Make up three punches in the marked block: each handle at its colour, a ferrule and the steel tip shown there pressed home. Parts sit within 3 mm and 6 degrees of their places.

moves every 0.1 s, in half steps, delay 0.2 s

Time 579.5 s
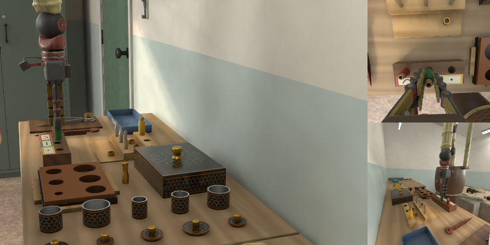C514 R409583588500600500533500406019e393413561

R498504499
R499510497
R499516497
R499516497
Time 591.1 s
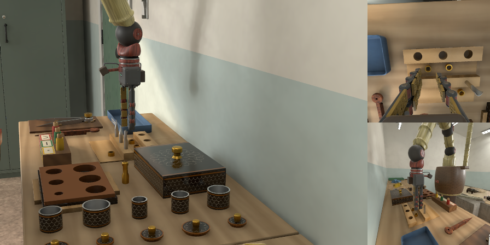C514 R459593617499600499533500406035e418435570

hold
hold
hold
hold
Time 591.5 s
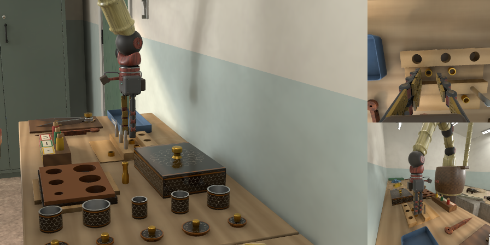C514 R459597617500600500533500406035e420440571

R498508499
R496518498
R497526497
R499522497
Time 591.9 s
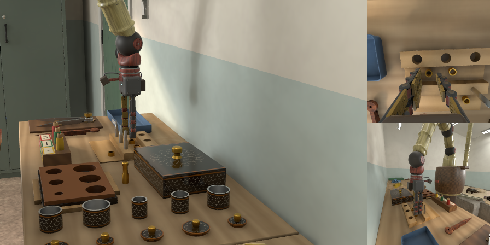C514 R459599617500600500533500406035e420441572

R499512497
R499502497
hold
hold
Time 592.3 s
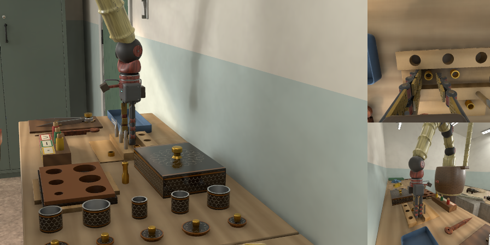C514 R459603617500600500533500406035e421445573

hold
R498498499500500500465
R498500499
hold
hold
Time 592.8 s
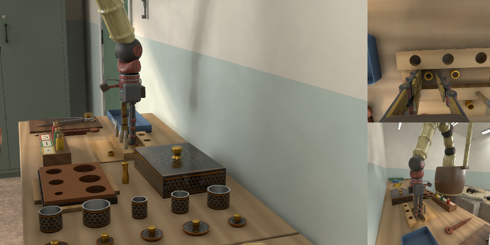C514 R459603617500600500533500406035e421445573

hold
hold
hold
R499494497
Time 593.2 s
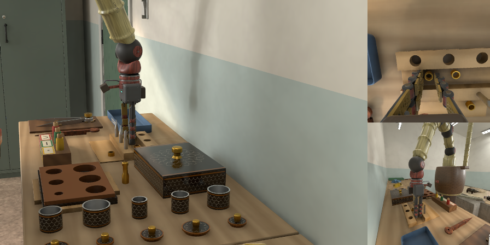C514 R459604617500600500533500406022e421445573

R499482497
R499464497
R499434497
R495414496
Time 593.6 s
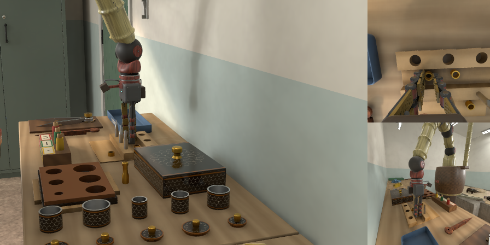C514 R459603617500600500533500406018e420445573

R483406495
R463418490
R432446485498500505500
R405472482494500513500
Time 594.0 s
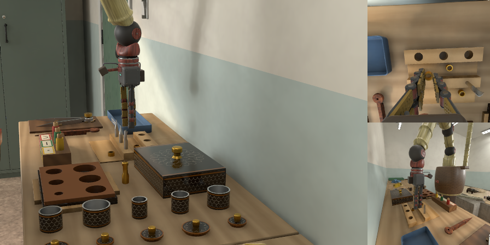C514 R458588617500600501533501406018e417433569

R389490479492500518500
R387494478492500523500
R386496476491500525500
R387496474492500527500
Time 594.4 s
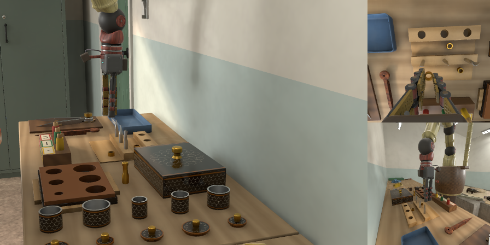C514 R441581614494600498533500406018e409424568

R390496473492500527500
R398500472491500525500
R421500476493500521500
R447500481495500517500
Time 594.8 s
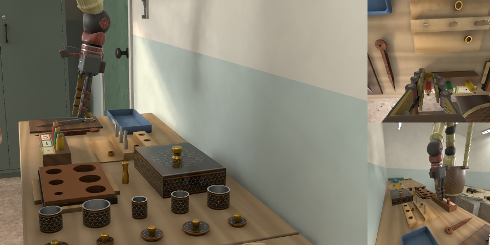C514 R419580610478597492533500406018e404422570

R474498489
hold
R497498497499500502500
hold
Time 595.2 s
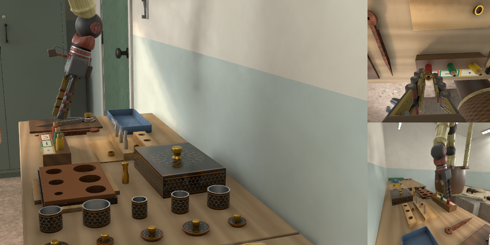C514 R407581606467594488534500406018e402423571

hold
R491504496
R482510492
R480510491
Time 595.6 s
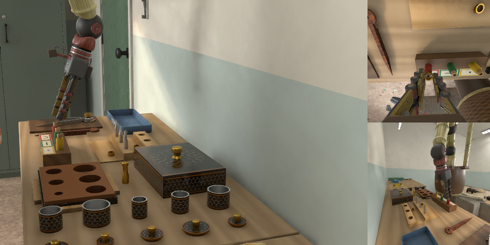C514 R407581606466593488534500406018e403423571

R487502494
R491498496503502499500
R491498496504502495500
R492498494505500489500
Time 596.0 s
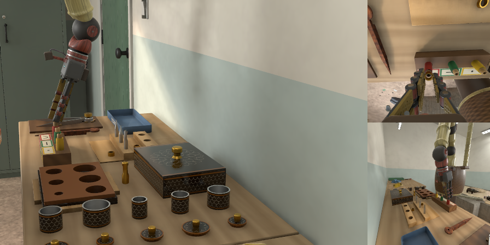C514 R404583605467593487534499406018e402424572

R493496497506498481500
R493498497508500477500
R493498497509500475500
R494500495509500475500
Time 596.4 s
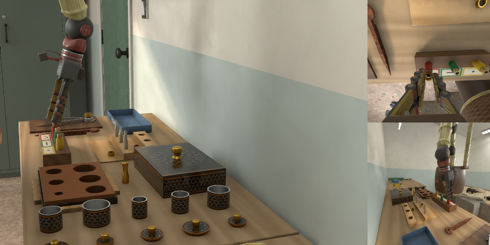C514 R403583605473596491533500406018e398421571

R495502496508500477500
R498504495507500479500
R497504497505500483500
R498504499504500486500
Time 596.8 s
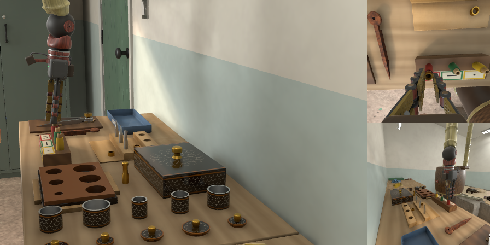C514 R402584605490599497533500406018e391417570

R498502499504500491500
R499500497502500495500
hold
R501496498
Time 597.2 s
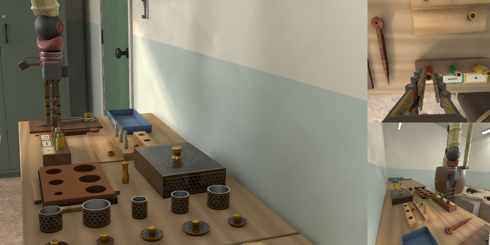C514 R402585605499600500533500406018e388417571

hold
hold
hold
R497510497
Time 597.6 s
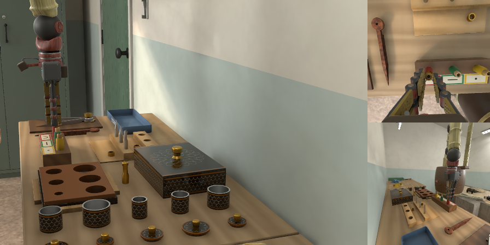C514 R402586604500600500533500406018e387417571

R496524494
R494528493
R494532493
R494534493
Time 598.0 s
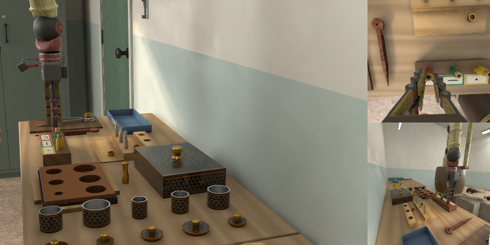C514 R402586604501600501533500406018e388417572

R494530493
R493532490
hold
R492520492
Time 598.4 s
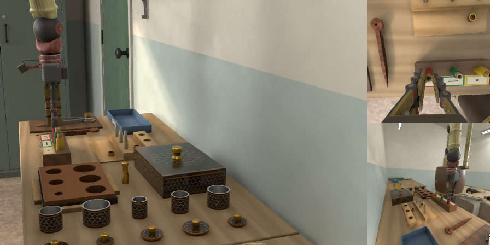C514 R402587605501600500533500406017e388419573

R494506495
R495496496
R495488496
R495486496
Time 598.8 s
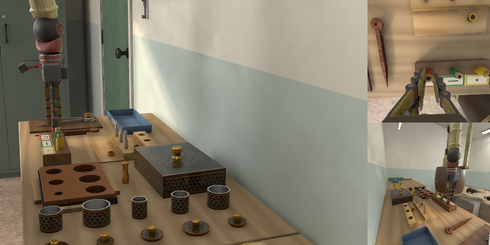C514 R402587605501600500533499406017e388418572

hold
hold
hold
hold
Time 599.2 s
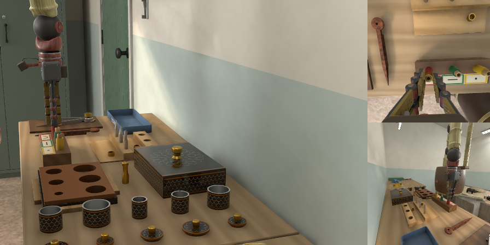C514 R402585604500600500533500406017e387417571

R498502499500500500517
R498506499
hold
R499500497
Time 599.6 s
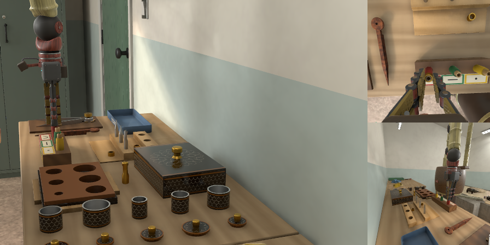C514 R402586604500600500533500406017e387417571

hold
R500494496
R506482496
R519470497
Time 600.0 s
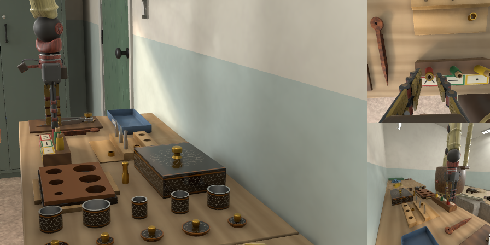C514 R402587605500600500533500406034e387418572

R552472497
R586482494
R608492493
R614496494
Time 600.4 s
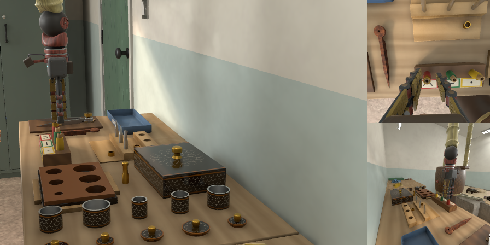C514 R409582604500600500533500406034e390415569

R616496495
R613498493
R614496494
R613498493
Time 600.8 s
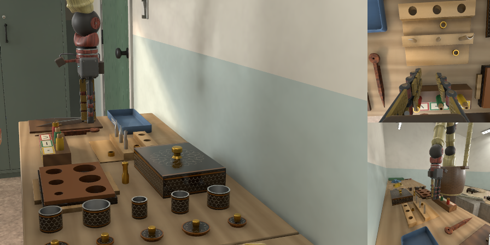C514 R432582604499600500533500406034e403418565

R612502495
R603514495
R577542495
R545566496
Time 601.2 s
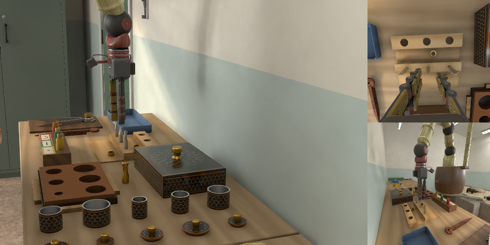C514 R453583603499600500533500406034e415423562

R515568496
R503548499
R495524498
hold
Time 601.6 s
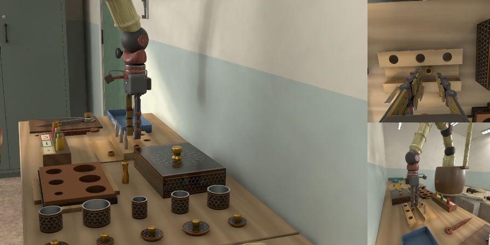C514 R465595603499600500533500406034e424435563

hold
hold
hold
R500508500
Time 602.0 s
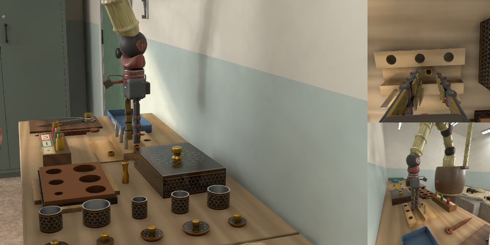C514 R464597603500600500533500406034e424437564

R501518498
R499526497
R499522497
R499512497
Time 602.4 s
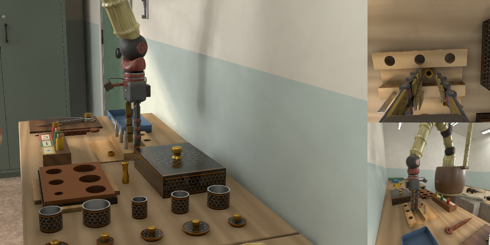C514 R464600603500600500533500406034e425439565

hold
R497496497
hold
hold
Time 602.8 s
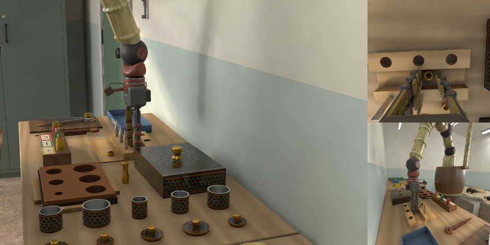C514 R464603603500600500533500406034e426442565

R498498499500500500466
R499500497
R499500497
hold
hold
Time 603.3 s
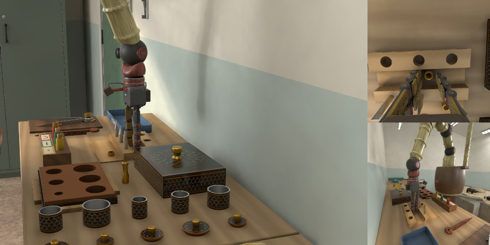C514 R464603603500600500533500406034e426442566

hold
hold
R499494497
R499482497
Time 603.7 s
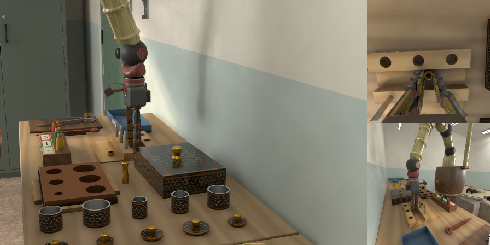C514 R464604603500600500533500406019e426442566

R499464497
R498436499
R495414498
R483406495
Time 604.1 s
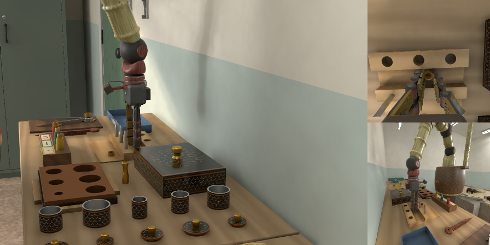C514 R464601603500600500533500406018e425440565

R464418488499500502500
R431446482497500507500
R405472477494500513500
R391490474494500519500
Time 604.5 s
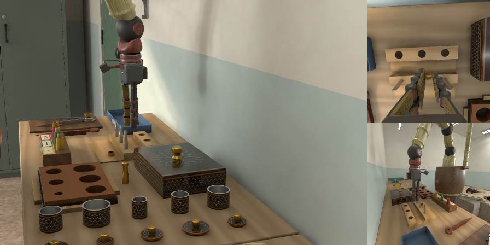C514 R462586602501600500533500406018e419426561

R389492475492500523500
R388494472491500525500
R387496469491500525500
R391498469493500525500
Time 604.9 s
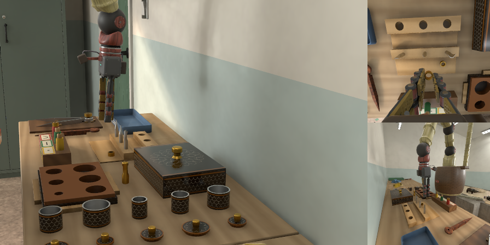C514 R441581597490599496533500406018e413420561

R399498470493500525500
R422500474494500524500
R447500481494500519500
R474500490
